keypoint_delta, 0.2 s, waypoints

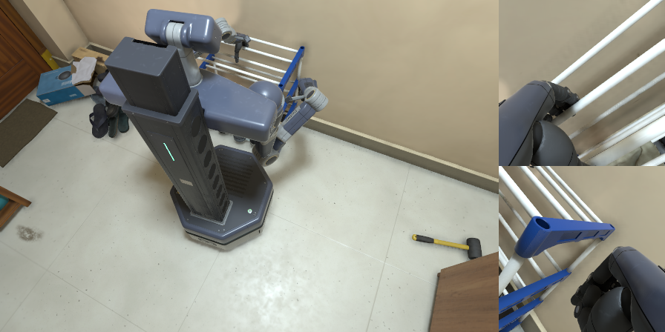R 182 1018 921, -3 94 34, -7 -34 94, 0, tips 22 44 81, 18 47 124, 6 43 75, -10 40 66, -23 38 60. L -90 984 1162, 0 100 -1, -45 -1 -90, 80, tips 15 0 124, 20 -96 126, 4 -92 125, -13 -95 122, -28 -94 108. Base. Camera 1586, -5 88 48, 100 5 0

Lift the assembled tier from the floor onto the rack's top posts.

R500500500t501500500i500501501m500500500r500500500l500500500 L498506500505499512492499486t499473500i500514501m500506500r500505500l500501501 B500500500
